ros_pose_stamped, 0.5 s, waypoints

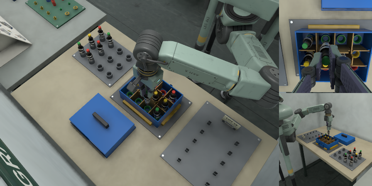R 645 -133 172, 0 0 -100, -13 -99 0, 11. Base. Camera 973 79 890, -38 -29 -88, -57 82 -2
pose: {position: {x: 0.6452, y: -0.1334, z: 0.1718}, orientation: {x: -0.998, y: 0.066, z: 0.000, w: 0.002}}
gripper: {position: 0.0111}
base: {forward: 0.0000, left: 0.0000, turn_left: 0.000}

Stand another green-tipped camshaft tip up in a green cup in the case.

pose: {position: {x: 0.6452, y: -0.1333, z: 0.1083}, orientation: {x: -0.998, y: 0.065, z: -0.001, w: 0.001}}
gripper: {position: 0.0000}
base: {forward: -0.0002, left: 0.0002, turn_left: 0.000}
